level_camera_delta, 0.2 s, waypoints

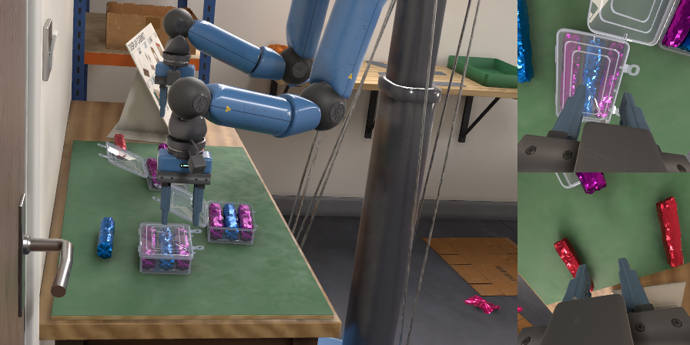R -170 509 1951, 0 100 0, -100 0 -1, 38. L -91 548 1352, 0 100 0, 99 0 13, 46. Base. Camera 639, 3 32 95, 100 -10 0

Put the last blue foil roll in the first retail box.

R499500500500499500500 L446493500500500500497 B500500500
